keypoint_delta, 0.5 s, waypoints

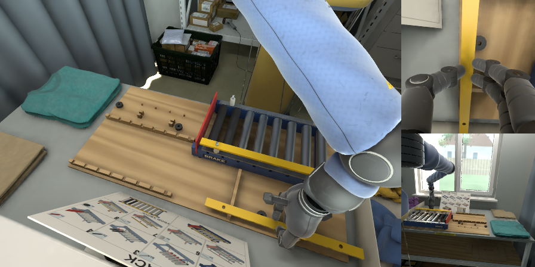R 217 577 124, -1 100 -1, 33 1 95, 9, tips 0 -16 176, 15 16 178, -15 16 178. Base. Camera 653, 0 81 59, 100 0 0

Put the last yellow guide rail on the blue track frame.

R500502500502499507498499495t500507501i500500500m500501500 B500500500
